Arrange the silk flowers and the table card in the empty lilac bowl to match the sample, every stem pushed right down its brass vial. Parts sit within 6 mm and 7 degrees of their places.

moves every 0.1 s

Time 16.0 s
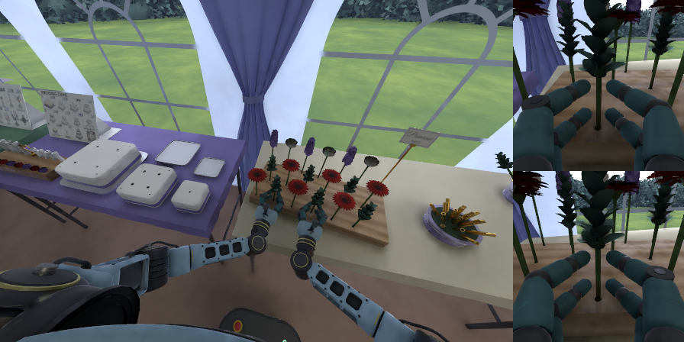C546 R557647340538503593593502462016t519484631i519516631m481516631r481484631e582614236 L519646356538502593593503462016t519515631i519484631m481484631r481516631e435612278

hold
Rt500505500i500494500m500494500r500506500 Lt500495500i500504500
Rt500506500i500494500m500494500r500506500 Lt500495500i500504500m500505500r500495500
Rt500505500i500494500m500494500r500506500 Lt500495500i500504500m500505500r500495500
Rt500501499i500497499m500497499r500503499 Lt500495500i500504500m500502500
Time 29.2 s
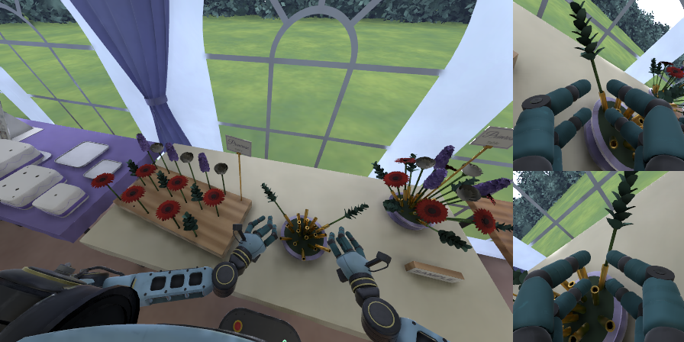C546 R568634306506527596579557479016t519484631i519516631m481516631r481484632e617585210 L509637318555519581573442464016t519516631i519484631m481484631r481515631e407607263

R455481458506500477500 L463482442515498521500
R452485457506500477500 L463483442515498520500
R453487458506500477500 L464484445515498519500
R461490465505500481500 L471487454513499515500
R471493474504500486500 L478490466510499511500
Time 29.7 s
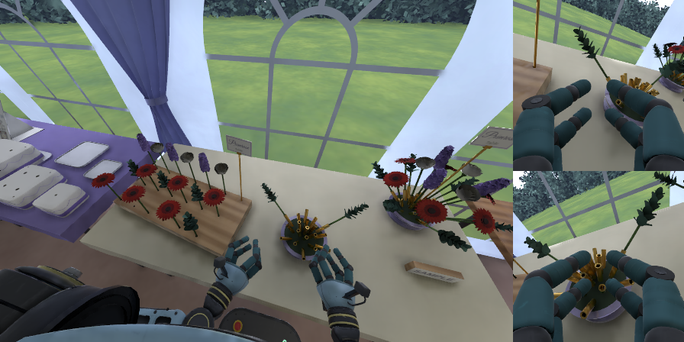C545 R551629291512518598593532482016t519484631i519516631m481516631r481484632e610595205 L496631298549517585585470457016t519516631i519484631m481484631r481515631e397600254

R483496485 L487494480506499507500
hold
hold
hold
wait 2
R500500499
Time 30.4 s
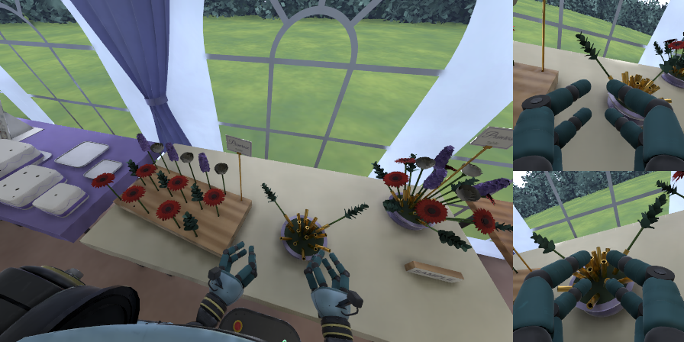C546 R548628288513515598594528483016t519484631i519516631m481516631r481484632e607597203 L494630294548516586587475457016t519516631i519484631m481484631r481515631e395598252

B500502501
B499508502
B498516505
B496526508
B495534511
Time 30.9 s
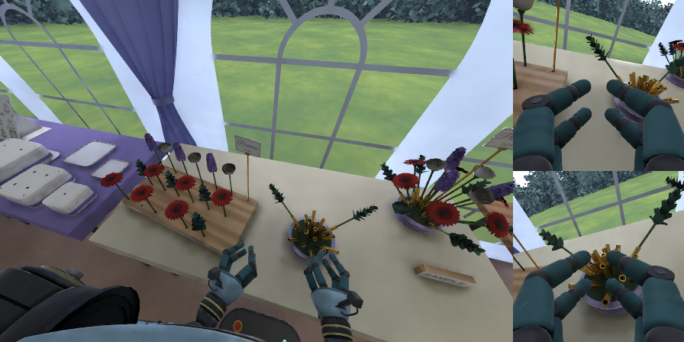C545 R547628288513515598594529483016t519484631i519516631m481516631r481484632e605597203 L493630294548516586587476457016t519516631i519484631m481484631r481515631e393598252

B494542513
B493548515
B492554517
B491559519
B491563520
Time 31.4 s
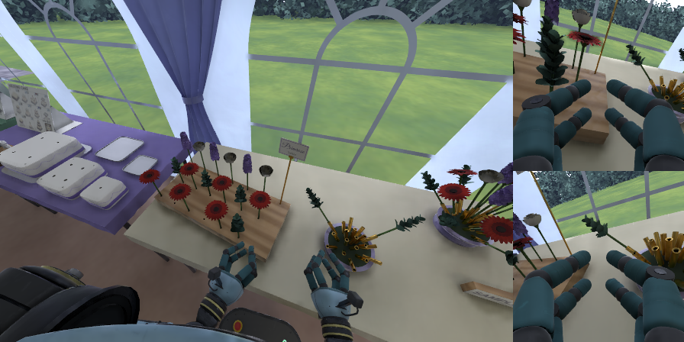C546 R548628288513515598594529483016t519484631i519516631m481516631r481484632e610597202 L493630294548516586587475457016t519516631i519484631m481484631r481515631e398598252

B490566521
B490568521
B489569522
B489569522
B490567521
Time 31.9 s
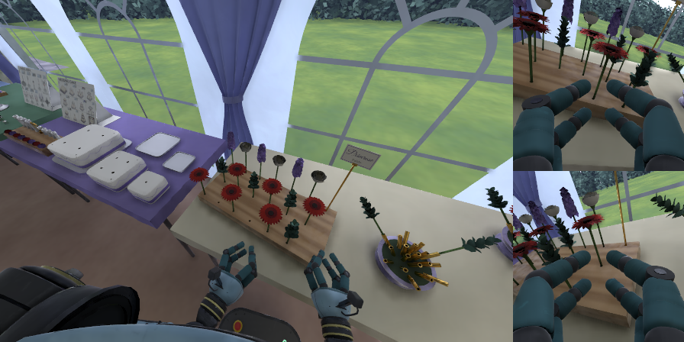C546 R548628288513515598594528483016t519484631i519516631m481516631r481484632e611597202 L494630294548516586587475457016t519516631i519484631m481484631r481515631e399598252

B491564520
B491560519
B491556518
B493550516
B494543513
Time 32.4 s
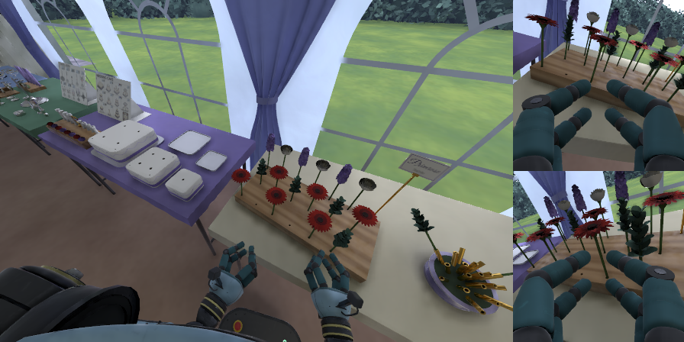C545 R549628288513515598594528483016t519484631i519516631m481516631r481484632e610597202 L494630294548516586587475457016t519516631i519484631m481484631r481515631e398598252

B495535511
B496527509
B498519506
B499510503
hold
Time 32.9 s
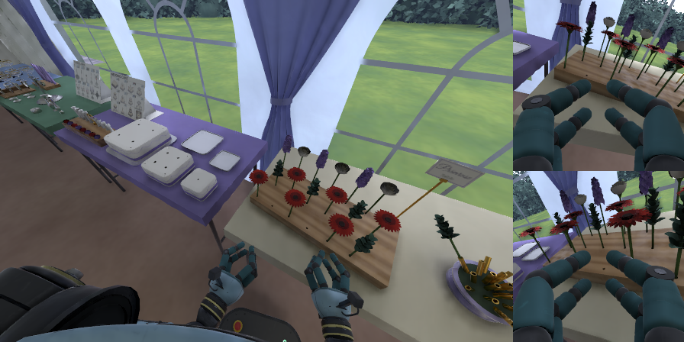C546 R549628288513515598594528483016t519484631i519516631m481516631r481484632e608597203 L494630294548516586587475457016t519516631i519484631m481484631r481515631e396598252

hold
hold
hold
hold
R495502508501500498500 L499501508501500501500
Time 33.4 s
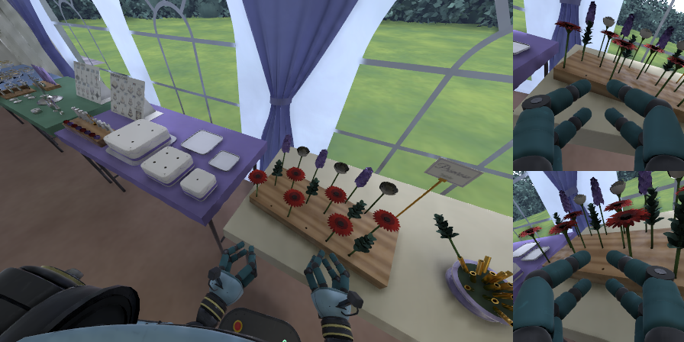C546 R548628288513515598594528483016t519484631i519516631m481516631r481484632e607597203 L494630294548516586587475457016t519516631i519484631m481484631r481515631e395598252

R492506517501500496500 L501503517502499502500
R486511533503500493500 L502506533504499503500
R480516547504499490500 L503509547506498504500
R475519557504499488500 L502511557507498505500
R472521562505499487500 L502511562508497506500
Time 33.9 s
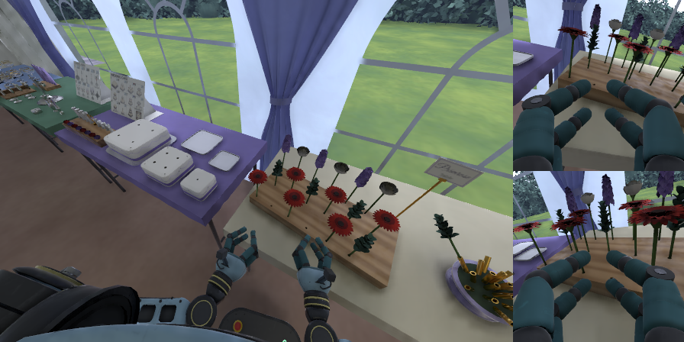C546 R542633304514509599597518484016t519484631i519516631m481516631r481484632e598607210 L495633310545512588589483457016t519516631i519484631m481484631r481515631e397600256

R472521562505499487500e459527544 L502511564508497506500
R473519559504499487500e461521545 L503511564508497506500
R478515548503499489500 L503511563507498507500
R484511535502499492500 L503511563507498507500e521509525
R490507520 L503511562507498507500e522508526
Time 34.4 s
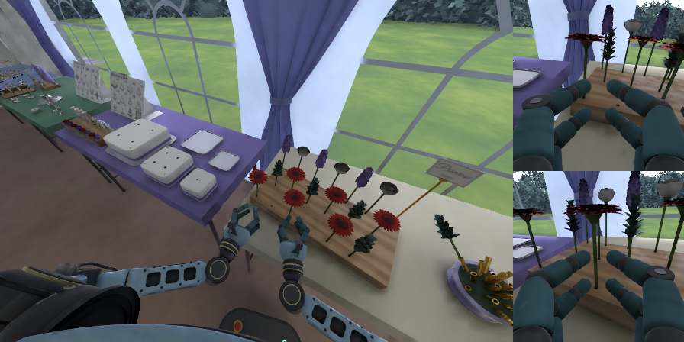C546 R533640323515501599599504485016t519484631i519516631m481516631r481484632e584615225 L496637335541506591591495459016t519516631i519484631m481484631r481515631e404604264

L503510558507497506500e523507525
L503508547506498505500
L502506534
L501503519502499502500
L500501509
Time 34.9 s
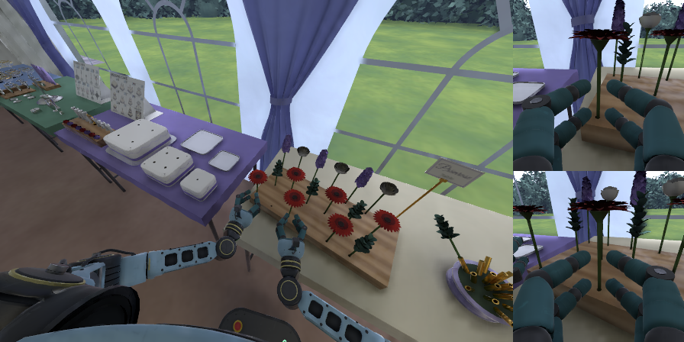C546 R532641325514501599599503486016t519484631i519516631m481516631r481484632e582615227 L496640351539502592592502461016t519516631i519484631m481484631r481515631e411607271

hold
L500500500
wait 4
L501499499
hold
hold
hold
R501499505 L503499504
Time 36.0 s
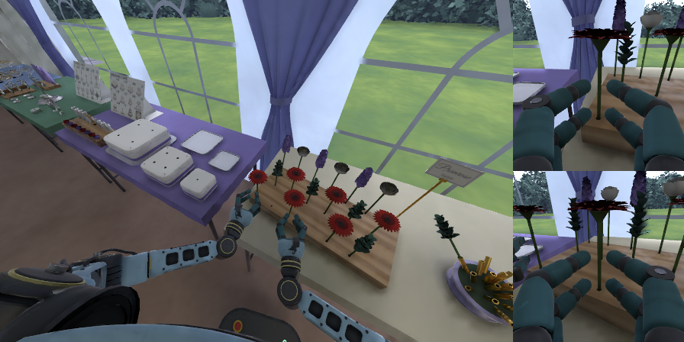C546 R532641325514501599599503486016t519484631i519516631m481516631r481484632e582615227 L497640351539502592592502461016t519516631i519484631m481484631r481515631e412607272

R503499511 L506499509501500501500
R504499517 L508499515
R505500520 L510499519
R504499521 L510500519
R503499519 L509500517
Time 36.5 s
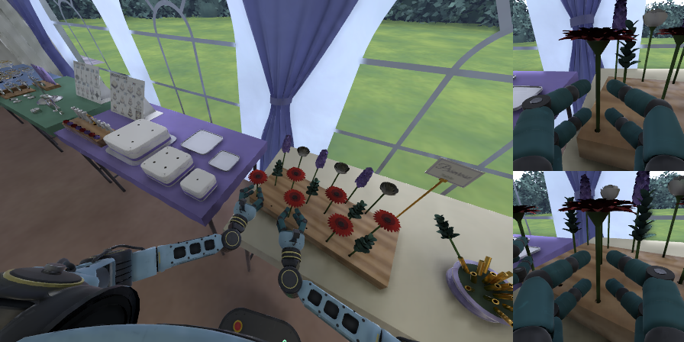C546 R533641332514501599599503486016t519484631i519516631m481516631r481484632e581615230 L500640358539501592592504461016t519516631i519484631m481484631r481515631e416608274

R502499515 L506499514
R502499510 L504499509
L503499505
hold
R500500500
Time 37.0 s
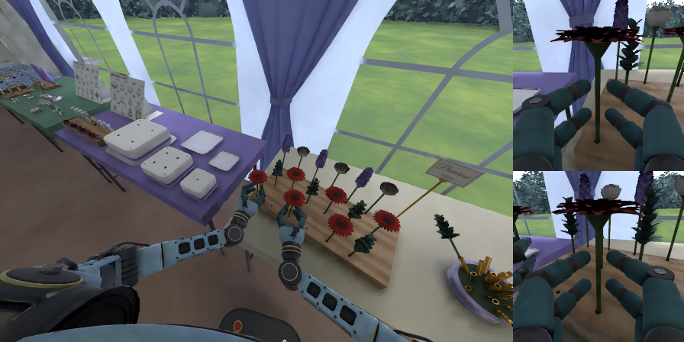C546 R534641336514501599599503486016t519484631i519516631m481516631r481484632e580615233 L502640361539502592592504461016t519516631i519484631m481484631r481515631e419608276

hold
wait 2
R501499500501499500500 L499500500
R501500500t500505500i500494500m500494500r500506500 Lt500495500i500505500m500505500r500496500
hold
R500500499t500505500i500494500m500494500r500506500 Lt500495500i500505500m500505500r500496500
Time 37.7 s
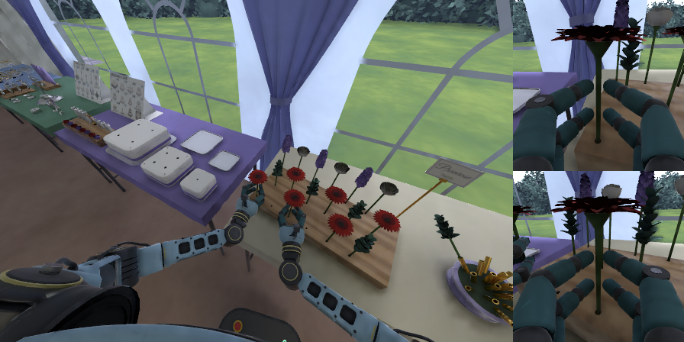C546 R534641336513500599599503487007t519488631i519512631m481512631r481488632e580615233 L501641361539502592592504461008t519512631i519488631m481488631r481513631e419608276

Rt500505500i500494500m500494500r500506500 Lt500495500i500505500m500505500r500496500
Rt500505500i500494500m500494500r500506500 L500499499t500495500i500505500m500505500r500496500
Rt500501500i500497499m500497499r500503499 Lt500499500i500502500m500505500r500496500
Rt500503498i500494497m500494497r500506497 Lt500498499i500502499m500502499r500499500
Lt500496498i500506497m500506497r500496498
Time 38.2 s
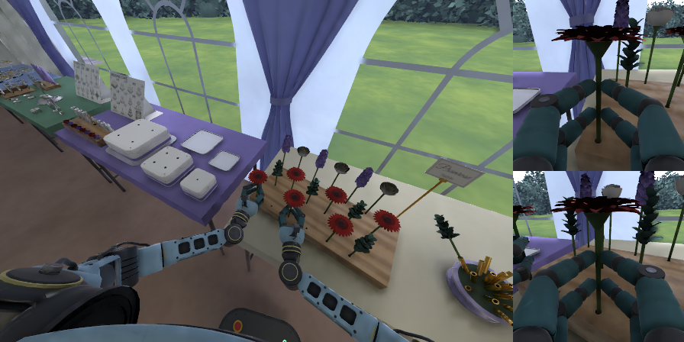C546 R534641336513500599599503487002t519490631i519509632m481509632r481491632e580615233 L501641361539502592592504461003t519509632i519490631m481491632r481510631e419608276

Lt500495498m500505497
hold
Li500505498
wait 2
R500495499 L500495499
R501490499 L500490499
R501482499 L500482499
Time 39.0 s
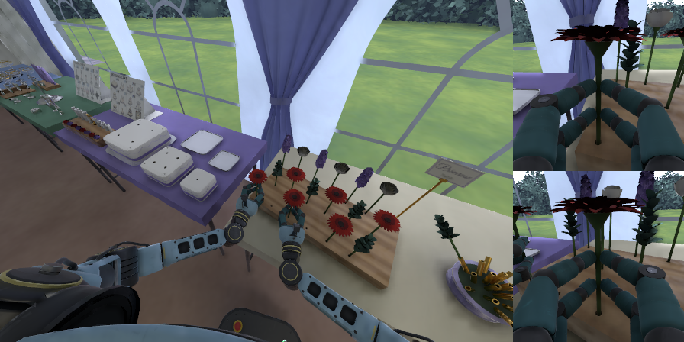C546 R534640336513500599599503487002t519490631i519509631m481509631r481491632e580615233 L501639361539502592592504461002t519509631i519491631m481491631r481510631e419608276

R501477499e508497500 L500476499
R501473499 L501472499
R501471499 L501471499
R500472499 L501472499e491493505
R501475497500500501500 L500475498500501499500
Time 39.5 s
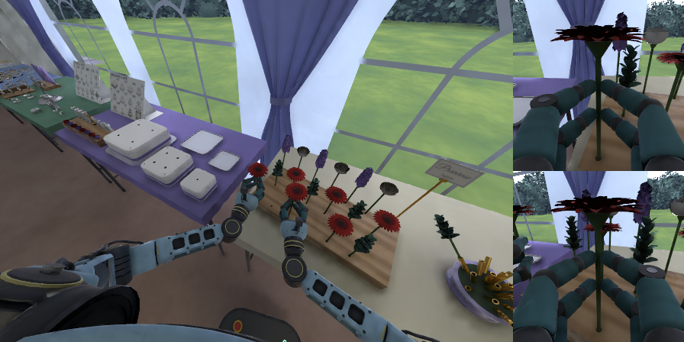C546 R534630336513501599599503487002t519490631i519509631m481509631r481491632e583614232 L501630361539502592592504461002t519509631i519491631m481491631r481510631e415606276

R504478489500500503500 L500480489499501498500
R508482477500501506500 L498484478498501496500
R513485459500501508500 L496489460497501495500
R518488443500501509500e529489462 L493492445497501495500
R521489433499501510500 L492496434497502495500
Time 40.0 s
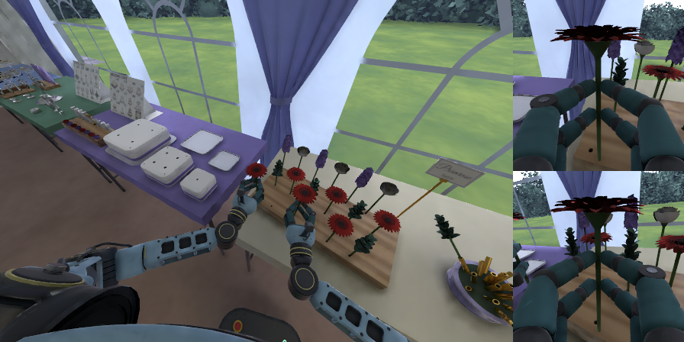C546 R537623328514502599599509486002t519490631i519509631m481509631r481491632e590612224 L501624353540503592592499460002t519509631i519491631m481491631r481510631e409604273

R523490429499501510500 L491497430497502495500
R523491430499501510500 L491499429497501494500
R522491433499502509500 L491499429497501494500e481493473
R518492445500502508500 L491499429497501494500e482492474
R513494460500501506500 L490499429497502494500e483491475
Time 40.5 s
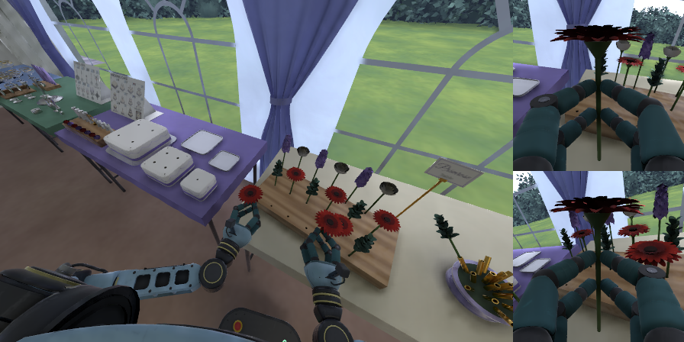C546 R546620299514507599596523485002t519490631i519509631m481509631r481491632e603602207 L497623324543505590590490458002t519509631i519491631m481491631r481510631e400602262

R507496476 L490499430497502494500e485491475
L490499434497502494500e487492476
L492499446498501495500e491494481
L494499460499501496500
L496499476
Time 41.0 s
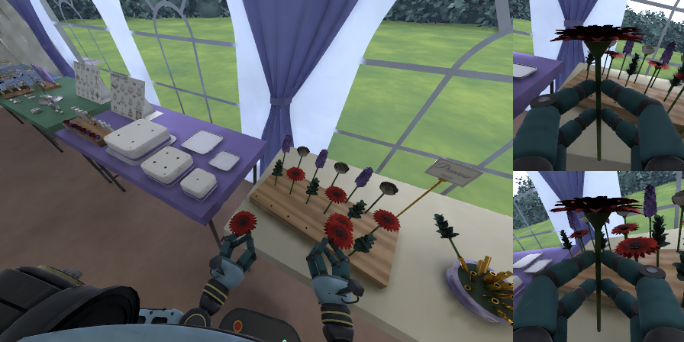C545 R548618294514507599595526484002t519490631i519509631m481509631r481491632e606599204 L493623301545505589588482457002t519509631i519491631m481491631r481510631e395599254

hold
hold
L500500499500500500500
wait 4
R500500500 L500500500
hold
R501501500
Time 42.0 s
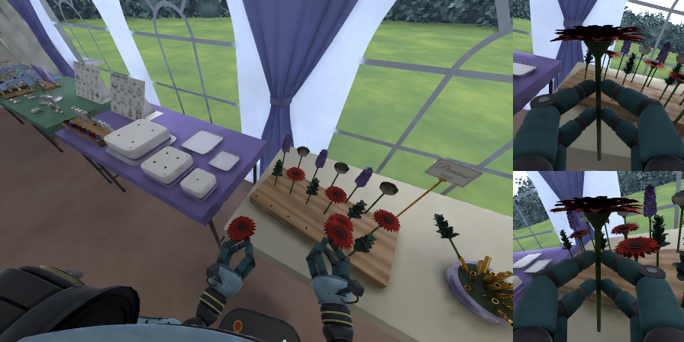C546 R548619294514507599595526484002t519490631i519509631m481509631r481491632e606599204 L493623298545505589588481456002t519509631i519491631m481491631r481510631e395598253

hold
hold
hold
B500499499
B501494494
L500500500 B503485485
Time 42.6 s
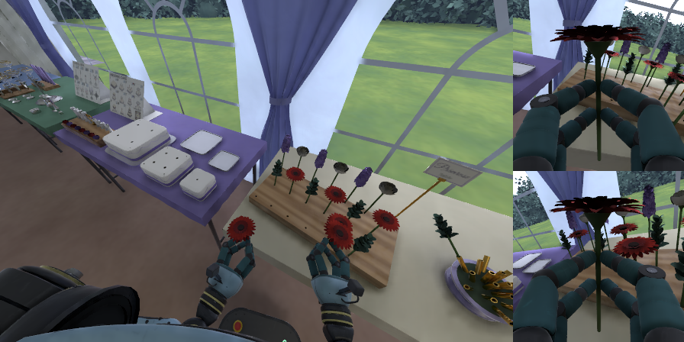C546 R548619294514507599595526484002t519490631i519509631m481509631r481491632e607599204 L493623298545505589588481456002t519509631i519491631m481491631r481510631e396598253

B505473474
B506462464
B506453455
B507446448
B508440442
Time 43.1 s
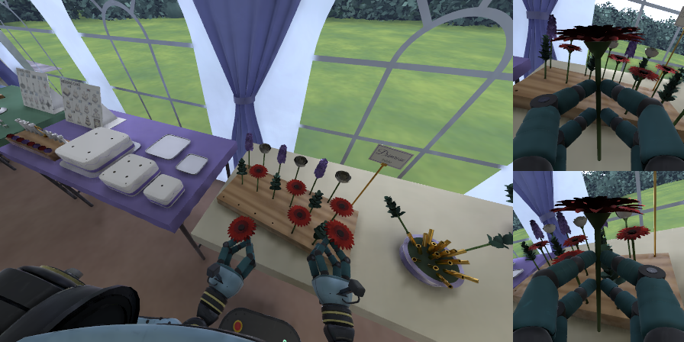C546 R549619294514507599595526484002t519490631i519509631m481509631r481491632e606599204 L493623298545505589588481456002t519509631i519491631m481491631r481510631e395598253

R499499499 B508436438
B508434437
B508435437
B508438439
B507442444
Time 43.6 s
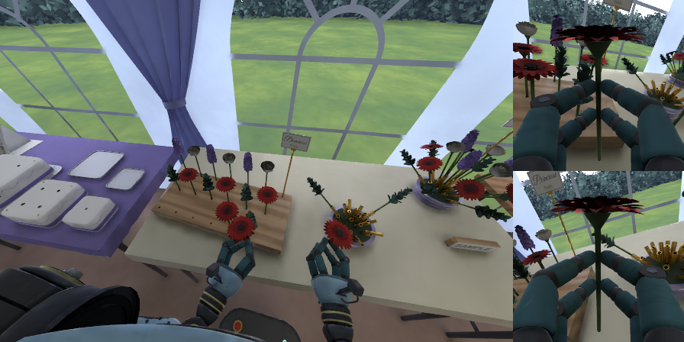C546 R548619294514507599595526484002t519490631i519509631m481509631r481491632e605599204 L492623298545505589588481457002t519509631i519491631m481491631r481510631e394598253

B507448451
B506457458
B505467467
B504477477
B502488488
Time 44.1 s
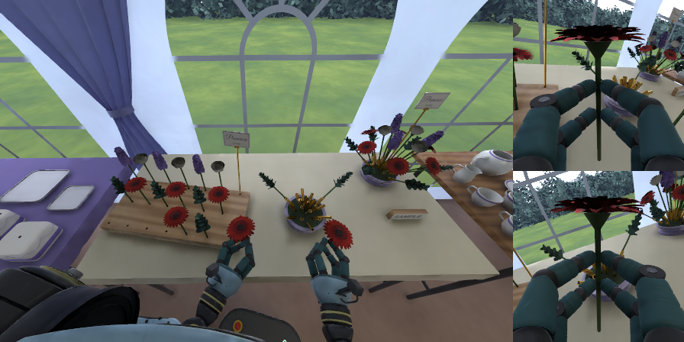C545 R547619294514507599595526485002t519490631i519509631m481509631r481491632e604599204 L492623298545505589588481457002t519509631i519491631m481491631r481510631e393598253

hold
hold
hold
hold
hold
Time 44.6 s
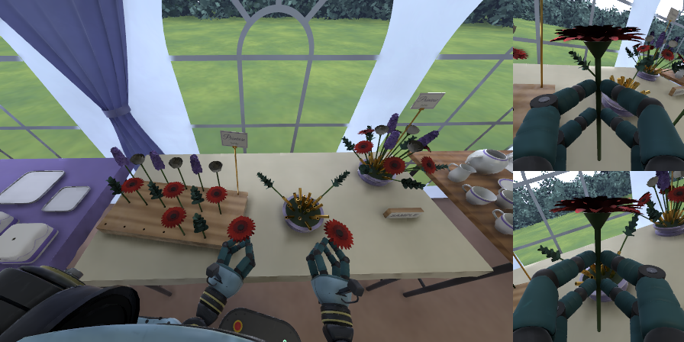C546 R548619294514507599595526484002t519490631i519509631m481509631r481491632e606599204 L493623298545505589588481456002t519509631i519491631m481491631r481510631e395598253

R506499506500500501500 L505499508501500498500
R511497513499501503500 L509499518502499495500m500504499r500495498
R521495526499502506500 L517498534503499490500
R531494536498503508500 L525498548504498486500
R537493544498503510500 L531497559505498483500
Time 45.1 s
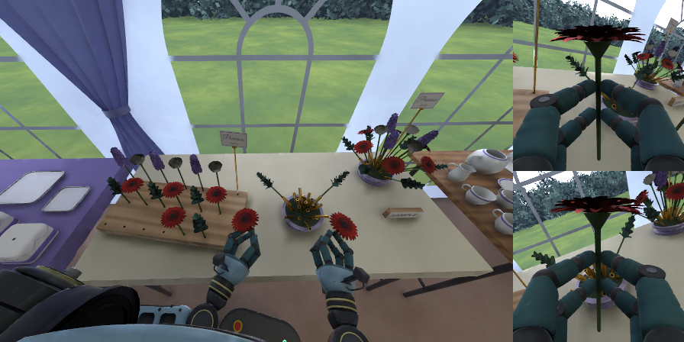C545 R553618300515508598594530483002t519490631i519509631m481509631r481491632e608597207 L497622307544498590587475457002t519509631i519491631m481491631r481510631e400602256

R540493548497504510500 L533497564506498482500
R540493550497504511500 L533496564506498481500e544523528
R540494550498504510500 L532496562506498482500e546519530
R539496550498504510500 L529497556505498484500
R537499550499505510500 L526498549504499486500
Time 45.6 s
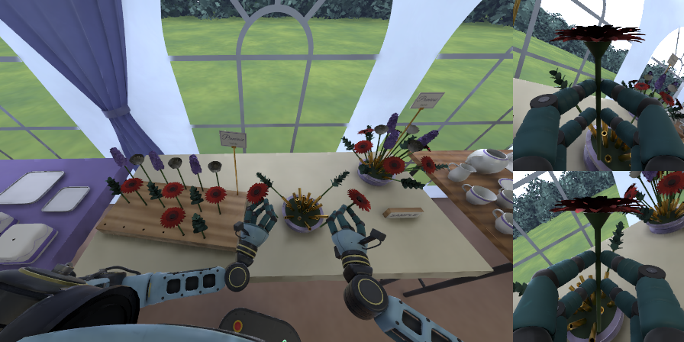C546 R567616318518514597588541478002t519490631i519509631m481509631r481491632e612594214 L508621329539482590580459457002t519509631i519491631m481491631r481510631e416612265

R534502548499505510500 L520498537503499489500
R530505545499505509500e497505524 L514499525502500492500
R525507541500504508500 L507499514
R520509535500504507500 L503499506500500498500
R514509527
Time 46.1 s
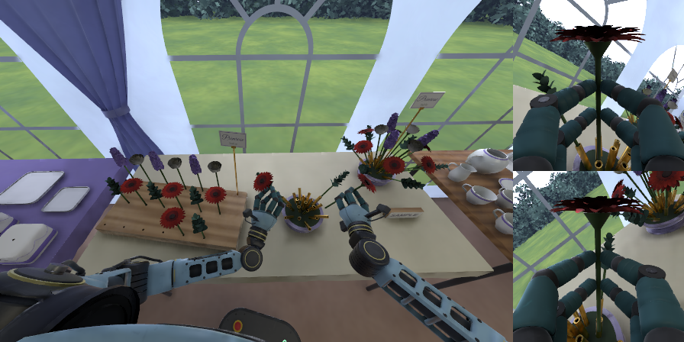C546 R581618338523517596580552472002t519490631i519509631m481509631r481491632e610596222 L515621341536474590575451456002t519509631i519491631m481491631r481510631e425613270

R509507519500502503500
hold
R502502504
hold
hold
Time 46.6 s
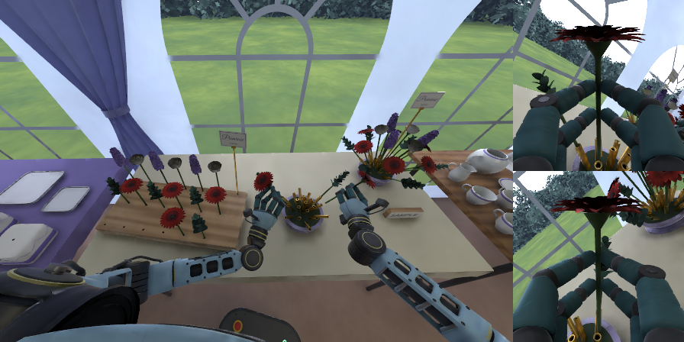C546 R584620343524518595578555470002t519490631i519509631m481509631r481491632e609598225 L515621341535474590575451456002t519509631i519491631m481491631r481510631e426614270

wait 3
R498499499 L498500499
hold
hold
R498499499 L498499499
hold
L499499499
hold
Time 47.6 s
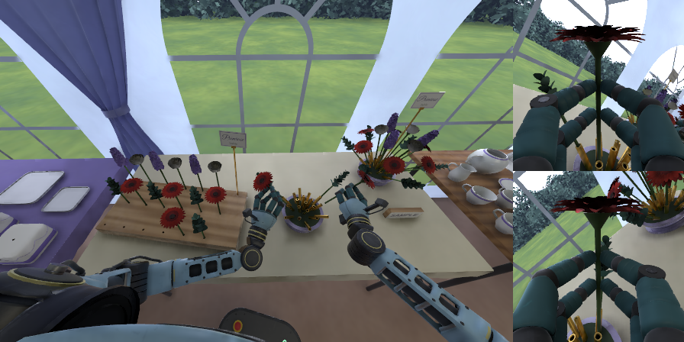C546 R583620343524518595578555470002t519490631i519509631m481509631r481491632e609598225 L515621341535474590575451456002t519509631i519491631m481491631r481510631e425613270

hold
R497501499501500500500 L501502499
R495503499502500500500 L502504499
R493505499 L503506499
R494505499 L504506499
R494505499 L504506499499500500500
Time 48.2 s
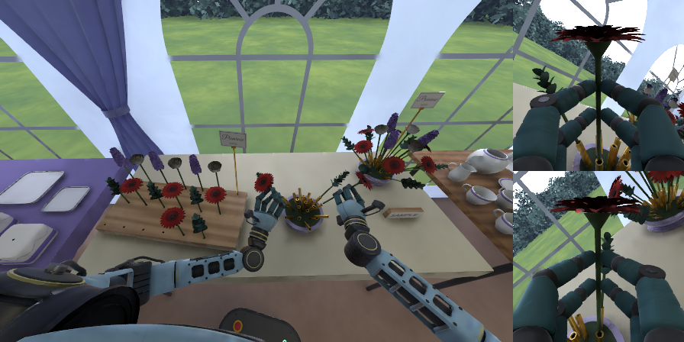C546 R582622343524516596578555471002t519490631i519509631m481509631r481491632e607599225 L516623341535474590575451456002t519509631i519491631m481491631r481510631e427614270

R495505499 L504505499
R495506499 L503506499
R495507499 L504506499
R493508499 L505508499
R491510499 L507509500
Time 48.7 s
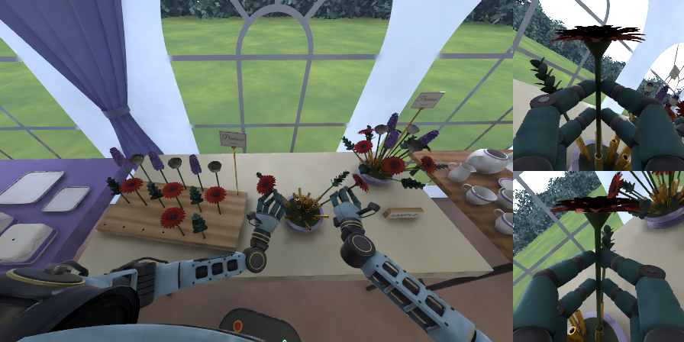C546 R580625343524516596578555471002t519490631i519509631m481509631r481491632e605601225 L518625341535475590575450457002t519509631i519491631m481491631r481510631e429615270

R490512499 L508512500
R489514499 L509513500
R489514499 L509514499
R489514499 L509513499
R490512499 L508512499
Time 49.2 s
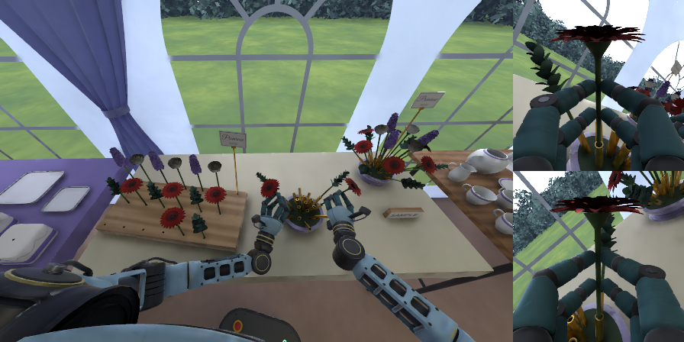C546 R576630342524516596578555471002t519490631i519509631m481509631r481491632e602604226 L522631341535474590575450457002t519509631i519491631m481491631r481510631e434616270

R492510499 L507510499
R494507499
hold
R498501499t500502499i500495498r500506497 L501501499
hold
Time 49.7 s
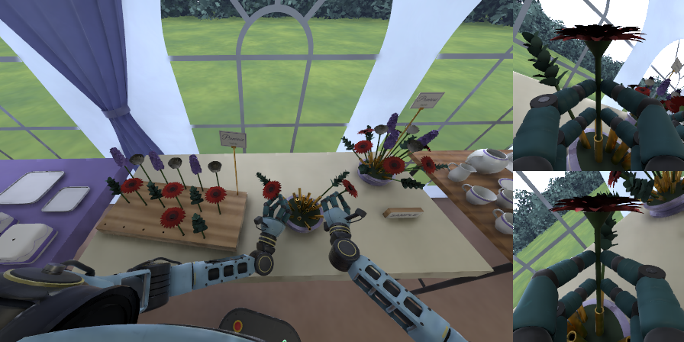C546 R574632343524516596578555471003t519490631i519509631m481509631r481491631e600606227 L523633342535474590575450457002t519509631i519491631m481491631r481509631e437616270

L500501500
hold
hold
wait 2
Ri500497498m500496498r500505498 L500501498500500500500t500498499i500504498r500497498
R498500497t500501500i500499500m500499500r500502500 L499501497t500499500i500501500m500501500r500499500
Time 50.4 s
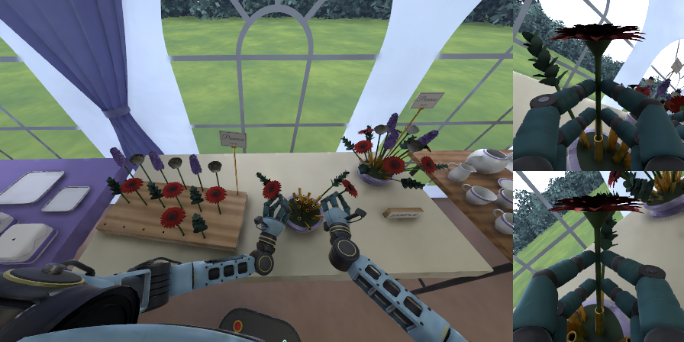C546 R574632343524516596578555471003t519490631i519509631m481509631r481491631e600606227 L523633342535474590575450457002t519509631i519490631m481491631r481509630e438616270

R498500495t500499500i500501500m500501500r500499500 L498502495t500501500i500499500m500499500r500501500
R497499492t500496500i500503500m500503500r500497500 L496503491t500503500i500497500m500497500r500503500
R496497485500500499500t500494500i500505500m500505500r500495500 L493504484t500505500i500495500m500495500r500505500e492500496
R492495478500500498500i500506500m500506500r500494500e507495489 L489503476500500502500t500506500i500494500m500494500r500506501
R483494468501497493500r500496500 L480498468499500505500i500496500r500504501
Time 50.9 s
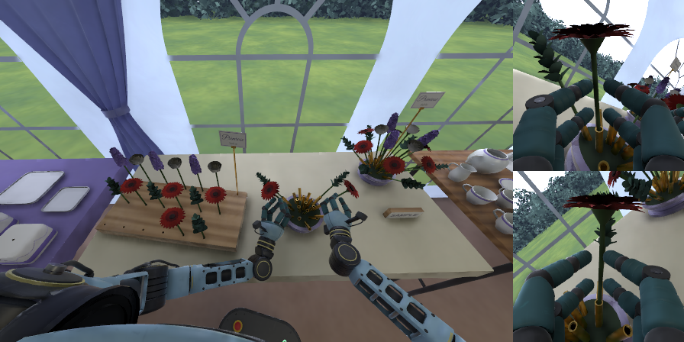C546 R573632339524516596579554471013t519485631i519514632m481514632r481486632e601605224 L522634337535475590575451457012t519514631i519485631m481486632r481514631e435616268

R473493460502495488500 L472492464497500509500
R462492456503493484500m500501499 L464481466496499511500
R455493456503492482500 L461470473496499512500
R453493457503492482500 L460459484496499513500
R455494459503492483500 L461450496496499514500e447475497
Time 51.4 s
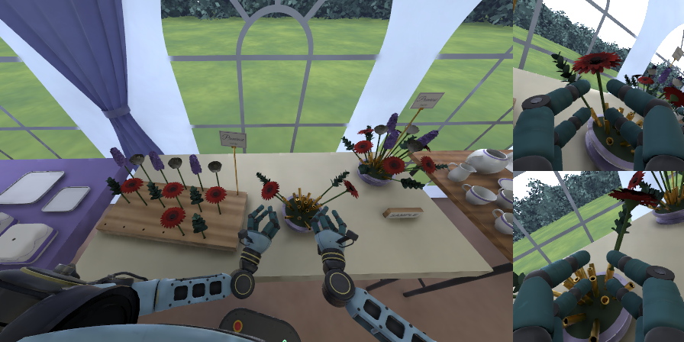C546 R561630324519510598589540478017t519484631i519516632m481516631r481484632e601605217 L510629327537484591581458459016t519516631i519484631m481484632r481516631e417613261

R464494466503493486500 L466444510496499515500e455473506
R474496475503495489500 L472443521496499516500e464473515
R485497485 L480446532497499515500
L488452538497499514500
R497499497 L493463535498499511500
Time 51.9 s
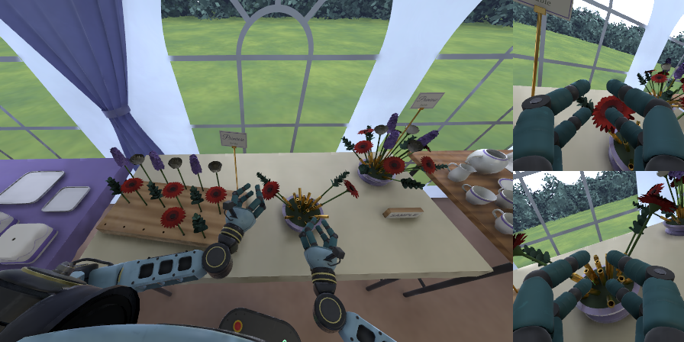C546 R549628313513505599596526486017t519484631i519516632m481516631r481484632e600606213 L498607335538499593590475463017t519516631i519484631m481483632r481516631e403603267

L497474527498499508500
L498485516
hold
hold
hold
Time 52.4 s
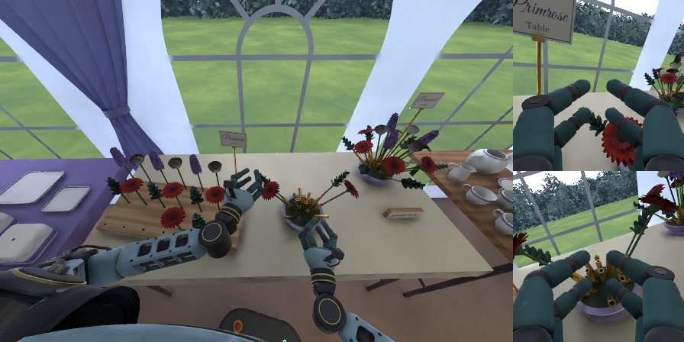C546 R549628313513504599596526487017t519484631i519516632m481516631r481484632e600606213 L497600342537503593591481464017t519516631i519484631m481483632r481516631e403601272

hold
hold
hold
B498504503
B494513512
B487526524
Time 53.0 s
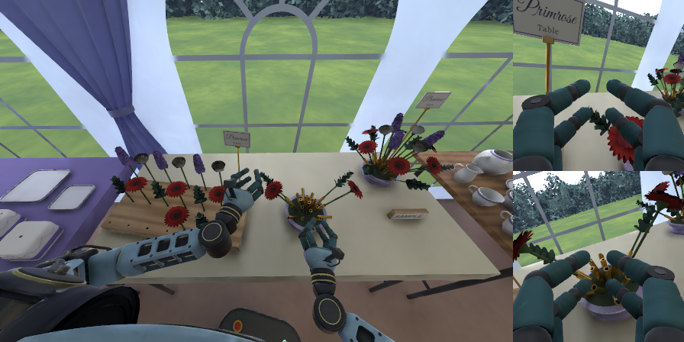C546 R548628313513505599596526487017t519484631i519516632m481516631r481484632e598606213 L497600342537504593592482464017t519516631i519484631m481483632r481516631e401601271

B480538535
B475547543
B473551548
B472552549
B474549546
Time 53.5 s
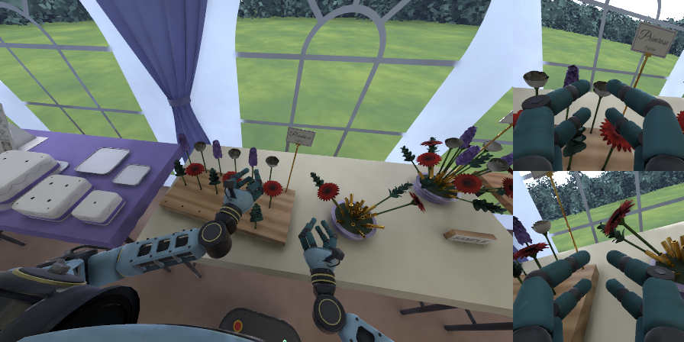C546 R549628313513504599596525486017t519484631i519516632m481516631r481484632e604606211 L498600342537503593591481464017t519516631i519484631m481483632r481516631e408601273

B478542540
B483531530
B490519518
hold
hold
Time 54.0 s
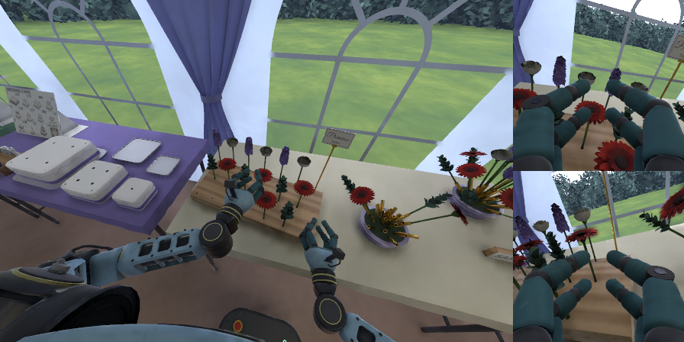C545 R550628313513504599596525486017t519484631i519516632m481516631r481484632e601606213 L498600342537503593591481464017t519516631i519484631m481483632r481516631e405601272

hold
hold
hold
hold
hold
